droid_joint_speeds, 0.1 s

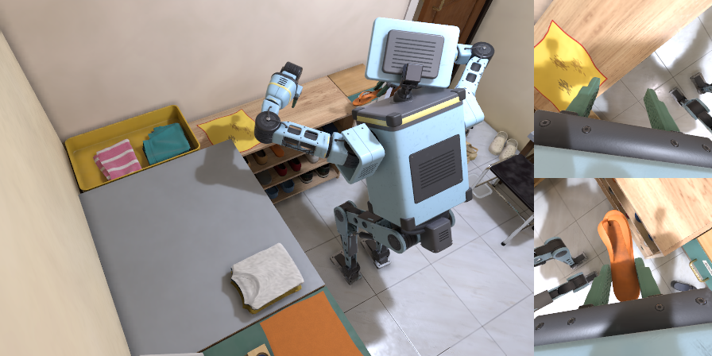R joints 149 62 -111 130 101 -57 -5, 439 -180 431, 15 42 -90, 94 -34 0, 35. L joints 132 52 -88 105 89 -86 0, 560 258 438, 20 -6 -98, -78 -61 -12, 66. Torso joints 276. Base. Camera -636 1046 1754, 52 -31 -80, -47 -88 4

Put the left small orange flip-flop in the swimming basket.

[0.00, 0.00, 0.00, 0.00, 0.00, 0.00, 0.00, 0.76, -0.22, 0.19, 0.00, 0.31, -0.13, 0.26, 0.70, 0.39, 0.000, 0.000, 0.000, 0.00]
